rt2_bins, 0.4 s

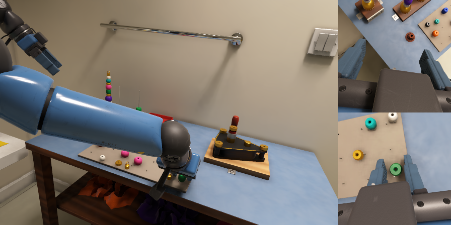R 414 -412 32, 64 3 -77, 5 -100 0, 32. L 464 120 239, 45 -45 -77, -70 -71 0, 94. Camera -67 -547 399, 86 35 -36, 41 -91 10

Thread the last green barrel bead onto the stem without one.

0 128 128 128 128 128 128 255 128 128 128 128 128 128 0
